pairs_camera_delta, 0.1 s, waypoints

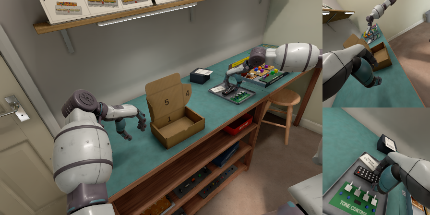R 468 -133 1165, 12 82 56, -60 -39 70, 34, tips 21 31 153, 30 85 154, 6 85 154. L -108 100 731, 24 74 63, -72 57 -40, 42, tips 21 -27 153, 29 -90 155, 6 -89 154. Base. Camera 1431, -11 -82 -56

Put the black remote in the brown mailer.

R: position x=-2 y=-14 z=-9 rotation rx=-0.1 ry=-0.4 rz=-0.2 grip=-14 thumb thumb_x=+1 thumb_y=+17 thumb_z=-4 index index_x=+0 index_y=-11 index_z=-3 middle middle_x=+0 middle_y=-6 middle_z=-2 | L: position x=+0 y=+0 z=-1 rotation rx=-0.2 ry=+0.3 rz=+0.3 grip=-1 thumb thumb_x=+0 thumb_y=+0 thumb_z=+0 middle middle_x=+0 middle_y=+1 middle_z=+0 | base forward=+0 left=+0 turn_left=+0.0
